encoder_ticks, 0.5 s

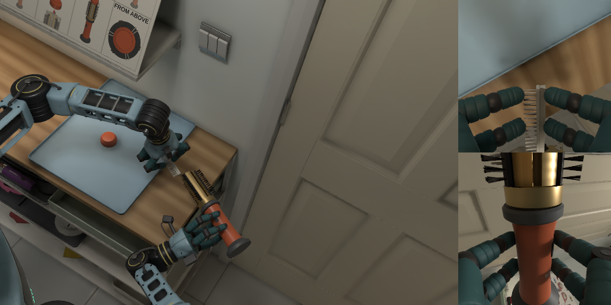R joints 78 17 -122 96 -33 -102 125, 579 -59 107, 94 -7 33, -34 -3 94, 34, tips 18 -25 130, 19 25 130, -19 24 130, -19 -24 130. L joints 83 40 -75 93 -105 95 51, 553 180 96, 20 3 -98, 98 1 20, 17, tips 19 16 108, 19 -17 108, -19 -16 108, -19 17 108. Torso joints 589. Base. Camera 178 -460 1213, 40 42 -81, 84 -53 13
2940,2238,659,3137,1673,885,3466,34,18,-25,130,19,25,130,-19,24,130,-19,-24,130,2993,2499,1200,3101,852,3130,2628,17,19,16,108,19,-17,108,-19,-16,108,-19,17,108,589,0,0,2048

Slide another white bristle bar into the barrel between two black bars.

2941,2238,659,3138,1673,885,3465,19,18,6,115,20,-21,101,-18,-21,101,-18,21,101,2991,2477,1196,3105,841,3125,2653,2,19,14,107,19,-13,106,-19,-13,106,-19,14,106,589,0,0,2048
